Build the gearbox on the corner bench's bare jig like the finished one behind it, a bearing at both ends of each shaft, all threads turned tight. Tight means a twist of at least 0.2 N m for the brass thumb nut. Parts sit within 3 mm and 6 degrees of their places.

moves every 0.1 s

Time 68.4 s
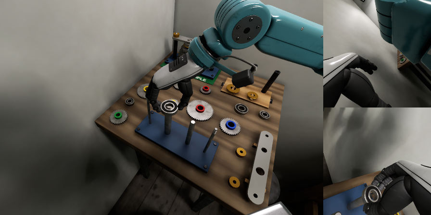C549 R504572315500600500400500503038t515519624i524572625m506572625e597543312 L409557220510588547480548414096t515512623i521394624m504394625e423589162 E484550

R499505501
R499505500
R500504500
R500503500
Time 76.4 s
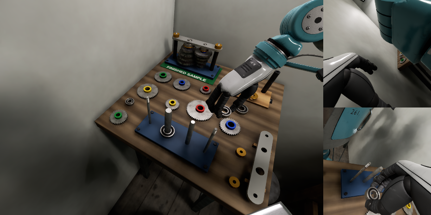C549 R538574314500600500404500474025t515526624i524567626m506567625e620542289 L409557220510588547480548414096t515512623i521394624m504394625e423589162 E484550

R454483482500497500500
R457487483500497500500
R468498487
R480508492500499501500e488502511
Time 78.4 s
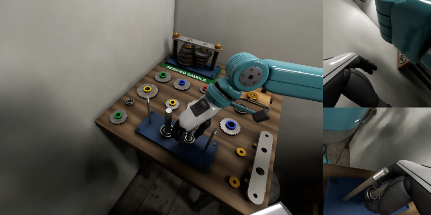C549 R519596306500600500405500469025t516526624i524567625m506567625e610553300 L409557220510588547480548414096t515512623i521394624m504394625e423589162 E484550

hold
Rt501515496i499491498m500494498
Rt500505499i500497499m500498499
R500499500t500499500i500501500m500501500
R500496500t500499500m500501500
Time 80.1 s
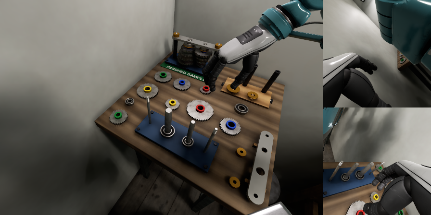C549 R541564328498600499400498496041t515519624i524576626m506575625e619540292 L409557220510588547480548415096t515512623i521394624m504394625e423589161 E484550

R541502541500508500500
R541502541501508500500e503497496
R540502540501508500500
R540502540501508500500
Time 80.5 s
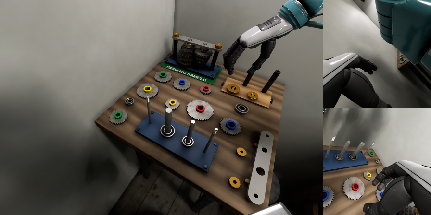C549 R558564345496600500400496508041t515519624i524576626m506575625e620540290 L409556220510588547480548415096t515512623i521394624m504394625e423589161 E484550

R540503541500508500500
R540503541500508500500
R540503541501508500500
R539507539501508499500
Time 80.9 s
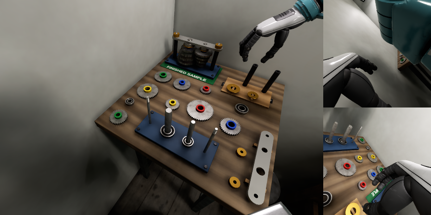C549 R576565362495600500402495519041t515519624i524576626m506575625e616540296 L409556220510588547480548415096t515512623i521394624m504394625e423589161 E484550

R532521532501508499500
R523537524501508500500
R512549513501508500500e503511496
R504553505501508499500
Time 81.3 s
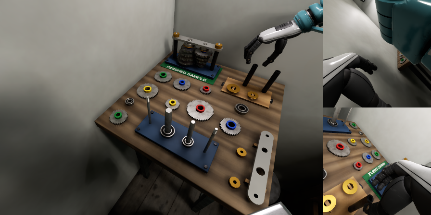C549 R586576373494600501405494529041t515519624i524576626m506575625e613544299 L409556220510588547480548414096t515512623i521394624m504394625e423589161 E484550

R500545500501507499500
R500534500500504500500
R500518500500502501500
R499506500
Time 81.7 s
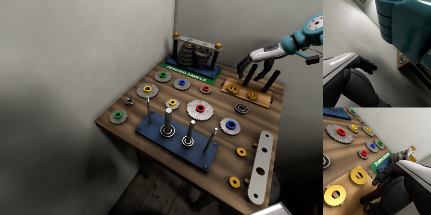C549 R586594373495600502407494537041t515519624i524576626m506575625e614548296 L409556220510588547480548414096t515512623i521394624m504394625e423589161 E484550

hold
hold
R500500501t500504500i500497500m500498500
Rt500506500i500494500m500496500
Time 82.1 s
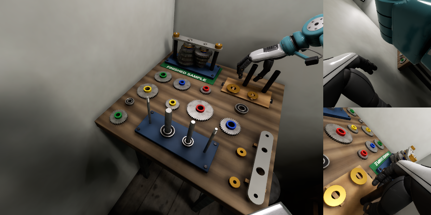C549 R586594373495600502407494537040t515519624i524575626m506574625e615548296 L409557220510588547480548414096t515512623i521394624m504394625e423589161 E484550

Rm500496500
Rt500505500i500494500m500496500
Rt500504500i500494500m500496500
Rt500504500i500494500m500496500
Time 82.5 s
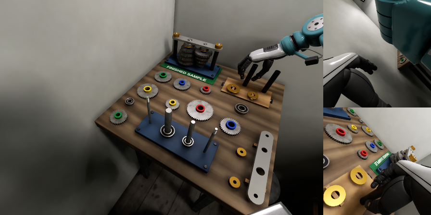C549 R586594373495600502407494537026t516526624i524566626m506569625e614548296 L409557220510588547480548414096t515512623i521394624m504394625e423589161 E484550

Rt500504500i500494500m500496500
Rt499504500i500494500m500496500
Rt499504500i500494500m500496500
Rt500499500i500494500m500496500
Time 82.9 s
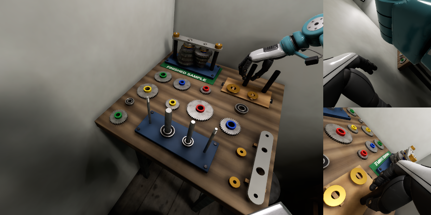C549 R586594373495600502407494537016t515530625i524559626m506564625e614548296 L409557220510588547480548414096t515512623i521394624m504394625e423589161 E484550

Ri500494500m501496500
Ri500494499m501496500
Ri500498499m500495500
Rm500495500
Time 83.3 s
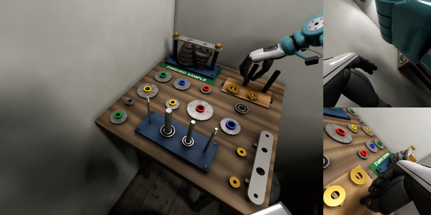C549 R586594373495600502407494537014t515527625i524555625m507558625e614548296 L409557220510588547480548414096t515512623i521394624m504394625e423589161 E484550

Rm500495500
R500499500m500495500
Rt500504499m500499499
Rt500510498i499497499m499498498
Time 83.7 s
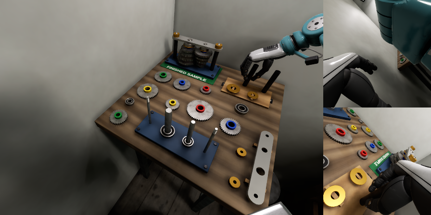C549 R586594373495600502407494537012t515528624i524555625m507556625e614548296 L409557220510588547480548414096t515512623i521394624m504394625e423589161 E484550

Rt500511498
Rt500508499
Rt500507498i499496499m500496498
R500498500t500508498i499495499m500495498
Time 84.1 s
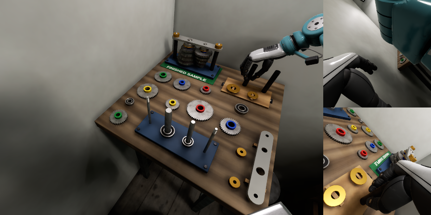C549 R586594373495600502407494537009t515531624i524555625m506556625e614548296 L409557220510588547480548414096t515512623i521394624m504394625e423589161 E484550

R500487500i499495498
R497475499t500510498i499494498m500494498
R482471491
R466475483
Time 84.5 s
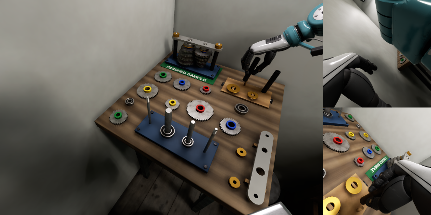C549 R581585371495600502407494537009t515531625i524554625m506556625e616546295 L409556220510588547480548414096t515512623i521394624m504394625e423589161 E484550

R456479477t501512496m500494497
R452482476500500500500t501513496i498494498m499493497
R451484475t501514495i498493497
R451485475
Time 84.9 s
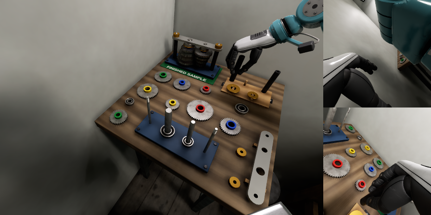C549 R561577361496600502407495537008t515531624i524554625m506555625e619544292 L409557220510588547480548414096t515512623i521394624m504394625e423589161 E484550

R451485475m500493496e498496503
R451484476e495495507
R451484476
R452485475
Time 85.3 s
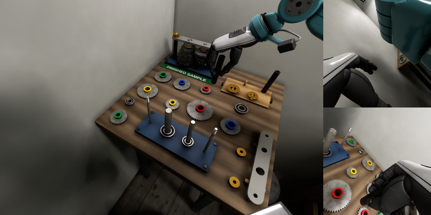C549 R540571350495600502407495537008t515531624i524554625m506555625e616543295 L409557220510588547480548414096t515512623i521394624m504394625e423589162 E484550

R452484475
R452484476
R451484476
R451484476e474493524
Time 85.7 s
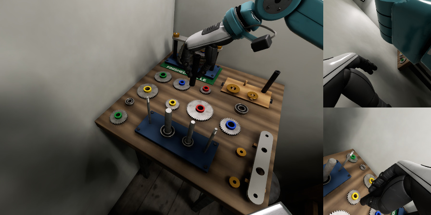C549 R519565340495600502407495537008t515531624i524554625m506555625e608542303 L409557220510588547480548414096t515512623i521394624m504394625e423589161 E484550

R452484475
R452484475
R452485476
R453486477
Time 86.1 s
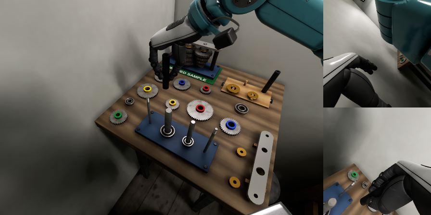C549 R499558329495600502407495537008t515531624i524554625m506555625e593538314 L409556220510588547480548414096t515512623i521394624m504394625e423589161 E484550

R461490480
R472494485
R486497492
R496499498
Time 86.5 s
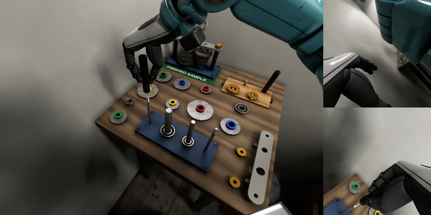C549 R489556324495600502407495537008t515531624i524554625m506555625e581535319 L409557220510588547480548414096t515512623i521394624m504394625e423589161 E484550

hold
hold
R500505500
R500510500
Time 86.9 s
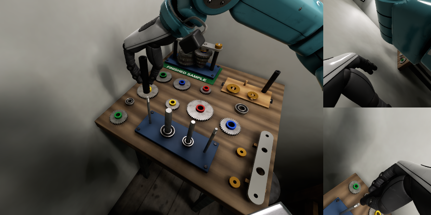C549 R489557324495600502407494537008t515531624i524554625m506555625e581536319 L409557220510588547480548414096t515512623i521394624m504394625e423589161 E484550

R501512500
R501510499t500514496m500493497
R501506499
hold
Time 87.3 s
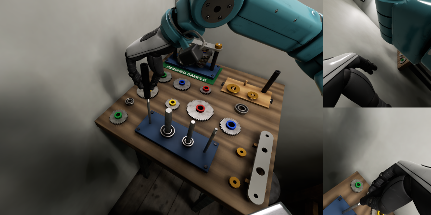C549 R489561324495600502407494537008t515531624i524554625m507555625e582538319 L409556220510588547480548414096t515512623i521394624m504394625e423589161 E484550

hold
hold
R500500500
R500502501
R500504501
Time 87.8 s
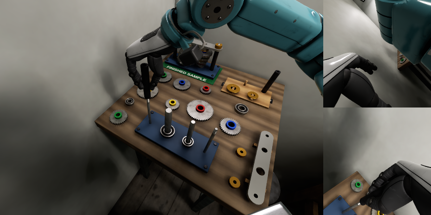C549 R489561324495600502407494537008t515531624i524554625m507555625e583539318 L409557220510588547480548414096t515512623i521394624m504394625e423589161 E484550

R500505500
Re502498499
R500501500
hold
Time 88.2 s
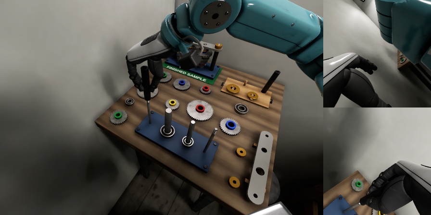C549 R489563324495600502407494537008t515531624i524553625m507555625e583539318 L409557220510588547480548414096t515512623i521394624m504394625e423589162 E484550

R500500500
hold
R500505500
R500516500
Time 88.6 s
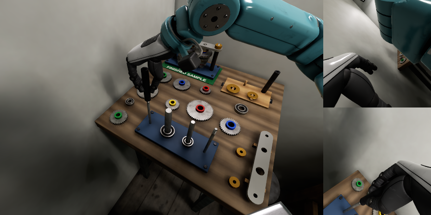C549 R489565324495600502407494537008t515531624i524553625m507555625e583539318 L409557220510588547480548414096t515512623i521394624m504394625e423589162 E484550

R500529500
R500539500
R500544499
R500545500
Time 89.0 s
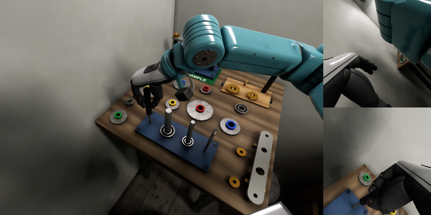C549 R489582324495600502407494537008t515531624i524553625m507555625e585548317 L409557220510588547480548414096t515512623i521394624m504394625e423589162 E484550

R501540500
R501530500
R500518500
R500507500
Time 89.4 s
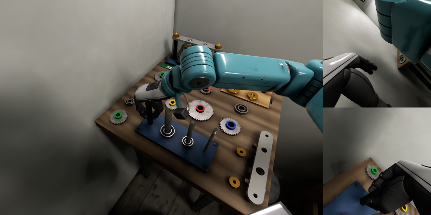C549 R489593324495600502407494537008t515531624i524553625m507555625e586555315 L409557220510588547480548414096t515512623i521394624m504394625e423589162 E484550

hold
hold
Rt500507498i499497499m499496498
R500499500t500499500i500499500m500499500
Ri500501500m500501500
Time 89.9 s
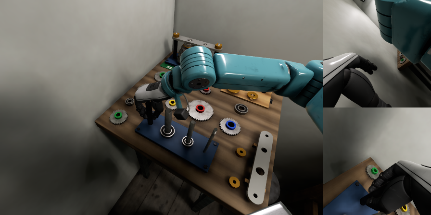C549 R489593324495600502407494537010t515530624i524554625m506556625e586555315 L409557220510588547480548414096t515512623i521394624m504394625e423589162 E484550

R500496500t500499500i500502500m500502500
R500486500t500499500i500502500m500503500e499489503
R500473500t500498500i500503500m500503500
R500460500t500492500i500512500m500511500
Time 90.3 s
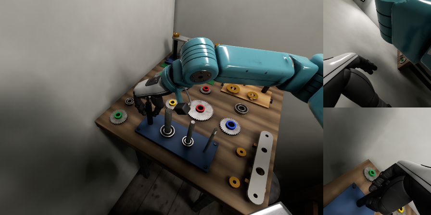C549 R489587324495600502407494537014t515528624i524557625m507559626e586551316 L409557220510588547480548414096t515512623i521394624m504394625e423589162 E484550

R500451500t500490500i500514500m500513500
R503447501t500494500
R510452503t500499500i500506500
R527470509t500502500
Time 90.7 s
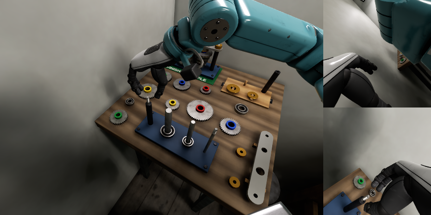C549 R491566325495600502407494537035t515520624i524570625m507571626e585541317 L409557220510588547480548414096t515512623i521394624m504394625e423589162 E484550

R543489515
R552499518e546500475
R553501518
R552500518
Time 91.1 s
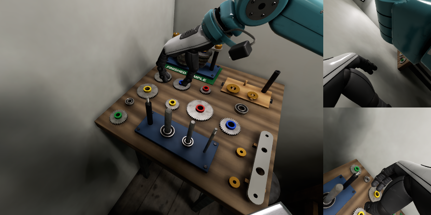C549 R511563332494600502407494537034t515522624i524571625m507572626e603540308 L409557220510588547480548415096t515512623i521394624m504394625e423589161 E484550

R551500519
R552500519
R552500518
R552500518
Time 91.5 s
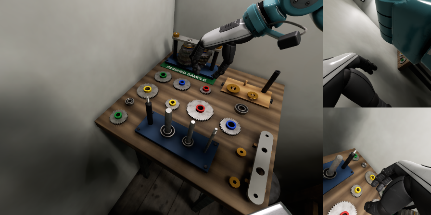C549 R533563339494600502407494537034t515522624i524571625m507572626e616540296 L409557220510588547480548415096t515512623i521394624m504394625e423589161 E484550

R552500518
R552500518
R552500518
R552501518
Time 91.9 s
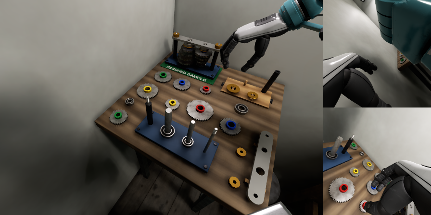C549 R556563347494600502407494537034t515522624i524571625m507572626e622539286 L409557220510588547480548415096t515512623i521394624m504394625e423589162 E484550

R552501518
R552500518
R551500518
R551500518
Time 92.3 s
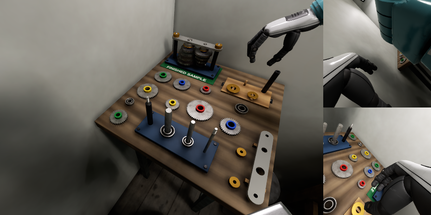C549 R578563355494600502407494537034t515522624i524571625m507572626e624539284 L409557220510588547480548415096t515512623i521394624m504394625e423589162 E484550

R551501518e496496508
R551504518e493497512
R547510517
R530529511
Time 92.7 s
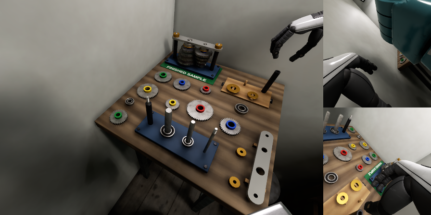C549 R597564361494600502407494537034t515522624i524571625m507572626e621538289 L409557220510588547480548415096t515512623i521394624m504394625e423589162 E484550

R511546505
R502554501
R500553500
R500544500
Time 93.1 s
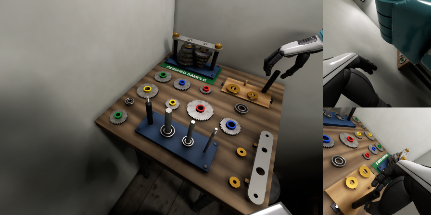C549 R602586363495600502407494537034t515522624i524571625m507572626e622543287 L409557220510588547480548414096t515512623i521394624m504394625e423589161 E484550

R500532500
R500516500
R500505500
hold
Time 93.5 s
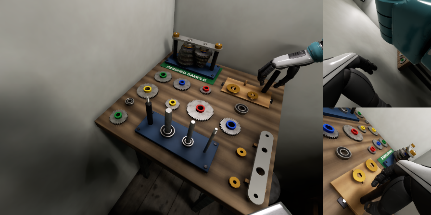C549 R602594363495600502407495537034t515522624i524571625m507572626e622545287 L409557220510588547480548414096t515512623i521394624m504394625e423589161 E484550

hold
R499499500t500505500i500495500m500494500
hold
Rt500505500i500495500m500494500
Rt500504500i500495500m500494500
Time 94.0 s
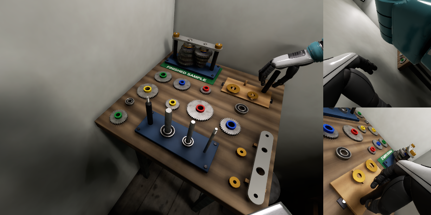C549 R602594363495600502407495537024t515527624i524567625m507566626e622545287 L409557220510588547480548414096t515512623i521394624m504394625e423589161 E484550

Rt500504500i500495500m500494500
Rt500504500i500495500m500494500
Rt500504500i500495500m500494500
Rt500505500i500495500m500494500
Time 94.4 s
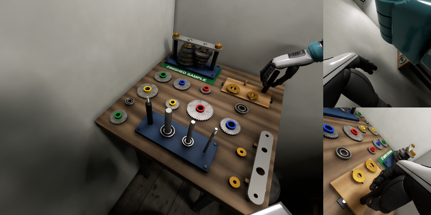C549 R602594363495600502407495537014t515531625i524561625m507559626e622545287 L409557220510588547480548414096t515512623i521394624m504394625e423589161 E484550

Rt500500499i500495500m500496499
Ri500495500m500499499
Rt500503500i500499500m500497499
Rt501510498i499498499m499495498
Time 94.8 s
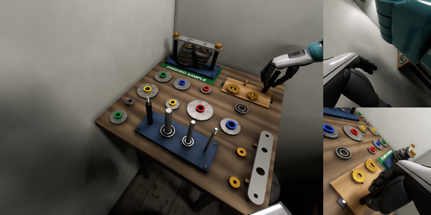C549 R602594363495600502407495537011t515530625i524557626m507556626e622545287 L409557220510588547480548414096t515512623i521394624m504394625e423589161 E484550

Rt501514497i499497498m499494498
hold
Ri499495498m500494497
hold
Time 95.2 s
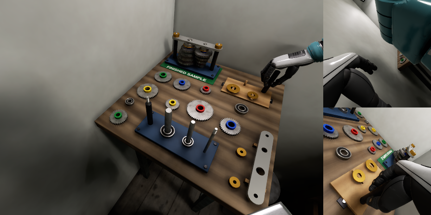C549 R602594363495600502407495537009t516532624i524557625m506556626e622545287 L409557220510588547480548414096t515512623i521394624m504394625e423589161 E484550

hold
hold
R499487500
R497474498500499500500
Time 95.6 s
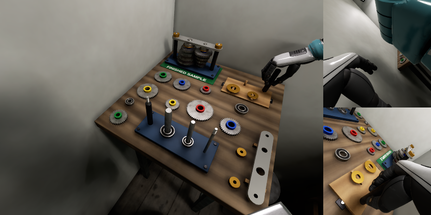C549 R602591363495600502407494537009t516532624i524556625m506556626e622545287 L409556220510588547480548414096t515512623i521394624m504394625e423589161 E484550

R485470487500494500500t500512496
R471473474500488500500
R463477467500485500500t500513496m499493497
R461481464500483500500t500514496i498494498m499492497
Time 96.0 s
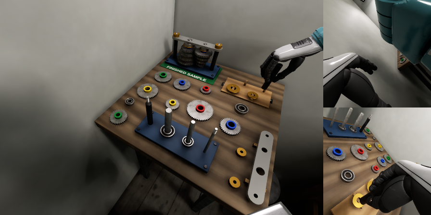C549 R592581354495600502403495524008t516533624i524556625m506556626e625541282 L409557220510588547480548414096t515512623i521394624m504394625e423589161 E484550

R460483464499483501500t500515496
R460483464499483501500m500492496
R459482464500483501500
R459482463500482501500
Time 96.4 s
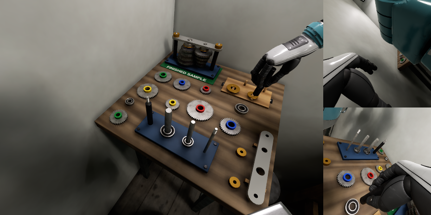C549 R573573337495600501400495496008t516533625i524557625m506556626e627539278 L409557220510588547480548414096t515512623i521394624m504394625e423589161 E484550

R459482463499482500500
R459482464499483500500
R459483464499483501500e494500513
R459483464499482501500e491499518
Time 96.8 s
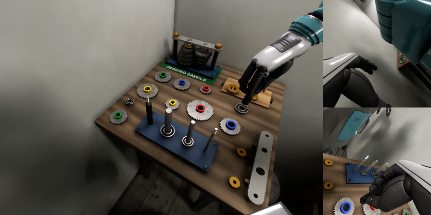C549 R555566321495600499405495470008t516533625i524557625m506556626e625539281 L409557220510588547480548414096t515512623i521394624m504394625e423589161 E484550

R459482464499482501500t499514495e487502523
R459482464499483501500
R460482464500483501500
R462484465500484500500
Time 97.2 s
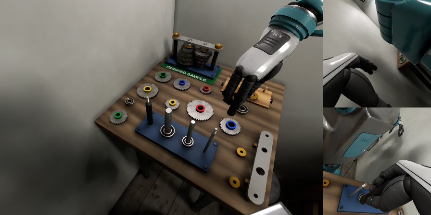C549 R538558306496600498415495447008t515533624i523557625m506556626e618540293 L409557220510588547480548414096t515512623i521394624m504394625e423589161 E484550

R468488472499487500500
R476493480499491501500
R488497489
R496499496
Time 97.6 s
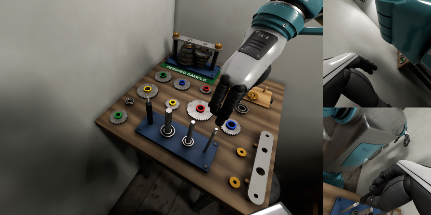C549 R530555298496600497421495438008t515533624i523557625m506556626e610540302 L409557220510588547480548414096t515512623i521394624m504394625e423589161 E484550

R500499499500500500500
hold
hold
R500505500
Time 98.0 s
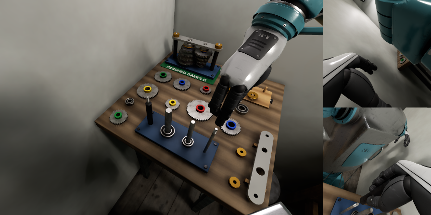C549 R530555298496600497421495438008t515533624i523557625m506556626e610540302 L409557220510588547480548414096t515512623i521394624m504394625e423589161 E484550

R500511500t498514495
R500513500
R500511501
R500506500
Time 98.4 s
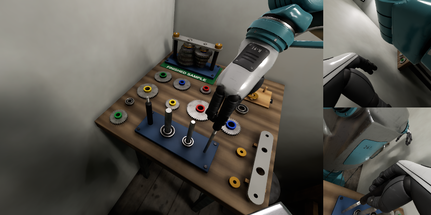C549 R530561298496600497421495438008t514533624i523556625m506556626e611542301 L409557220510588547480548414096t515512623i521394624m504394625e423589161 E484550

hold
hold
R500500500
R501502500
R501503500
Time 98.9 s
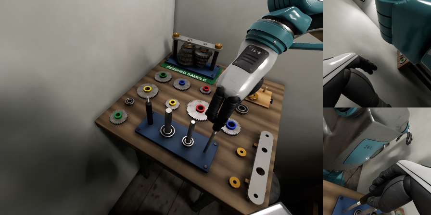C549 R530561298496600497421495438008t514533624i523556625m506556626e612542300 L409557220510588547480548414096t515512623i521394624m504394625e423589161 E484550

R501504500
R500504501e502498498
hold
R500500500
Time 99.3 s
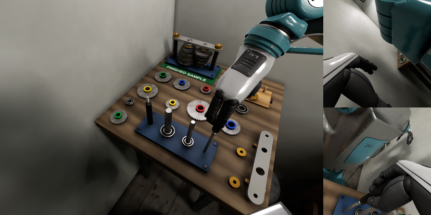C549 R530563299496600497421495438008t514533624i523556625m506556626e612542300 L409557220510588547480548414096t515512623i521394624m504394625e423589162 E484550

hold
hold
R500511500
R500523500
R500535500
